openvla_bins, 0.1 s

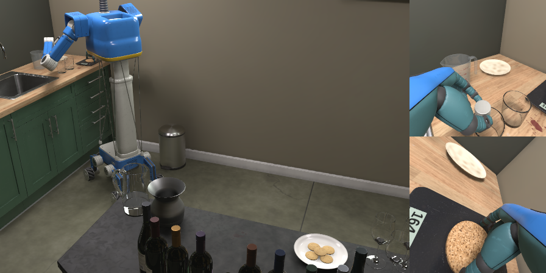R -1041 -701 3938, 0 90 44, -74 -30 61, 75, tips 15 -15 122, 15 107 123, 6 44 74. L -1221 -688 3582, 37 46 81, 82 25 -52, 16, tips 15 -25 124, 15 -68 125, 6 -44 72. Base. Camera 1127, 0 -90 -44

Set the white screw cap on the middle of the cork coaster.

128 119 124 128 128 128 191 128 128 128 128 128 128 128 128 128 134 125 139 128 130 129 35 128 128 128 128 128 128 128 128 128 128 128 128
